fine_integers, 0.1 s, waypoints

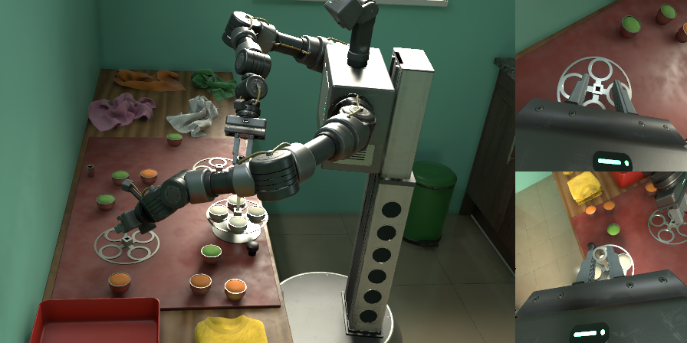R 365 303 238, 5 71 -70, 100 -7 0, 22. L 655 419 76, 52 -48 -71, -67 -74 0, 42. Base. Camera 321 1813 1083, 0 -87 -50, -100 -4 8
36501,30326,23819,-18268,-17030,-7592,2163,65512,41916,7559,24924,-9624,10297,4248,0,0,0

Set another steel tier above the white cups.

36501,30326,21319,-18319,-16993,-7583,1306,65512,41916,5059,24939,-9604,10296,4248,3,0,-1
